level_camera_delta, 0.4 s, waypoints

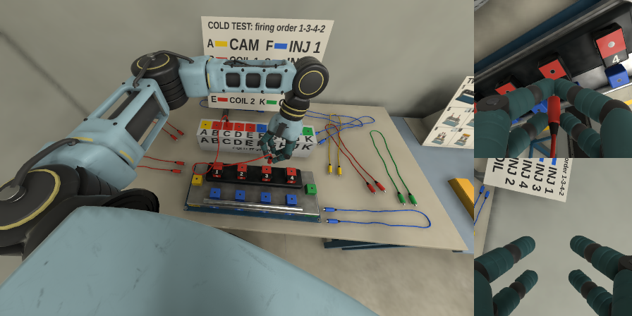R 453 151 226, -33 21 92, -16 -97 16, 30, tips 19 -23 131, 19 23 131, -19 23 131, -19 -23 131. L 110 402 264, -16 96 -23, 82 0 -57, 0, tips 19 6 130, 19 -4 130, -19 -11 131, -19 13 131. Base. Head 25 58. Camera 1389, 0 85 53, 100 0 0

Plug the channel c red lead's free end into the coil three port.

R500500500500500500499t500500499i500500500m500500500r500500500 L499523501498499501500t500474483i500537468m500540469r500460470 B500500500
